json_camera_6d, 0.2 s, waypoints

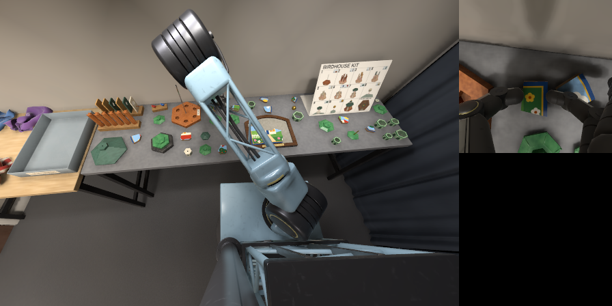R -124 -323 1050, -2 19 98, 99 -16 5, 35, tips 0 -31 158, 30 121 159, 0 27 160, -30 122 159. Base. Head -2 63. Camera 804, 0 -45 -89
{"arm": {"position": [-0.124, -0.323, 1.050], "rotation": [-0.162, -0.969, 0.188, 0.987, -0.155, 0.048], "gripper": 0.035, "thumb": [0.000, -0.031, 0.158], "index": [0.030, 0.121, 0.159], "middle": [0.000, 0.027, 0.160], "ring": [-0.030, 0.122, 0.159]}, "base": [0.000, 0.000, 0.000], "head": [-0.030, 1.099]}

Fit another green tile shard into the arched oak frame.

{"arm": {"position": [-0.124, -0.323, 1.048], "rotation": [-0.162, -0.969, 0.188, 0.987, -0.156, 0.048], "gripper": 0.020, "thumb": [0.000, -0.027, 0.156], "index": [0.030, 0.113, 0.165], "middle": [0.000, 0.019, 0.157], "ring": [-0.030, 0.114, 0.165]}, "base": [0.000, 0.000, 0.000], "head": [-0.028, 1.099]}
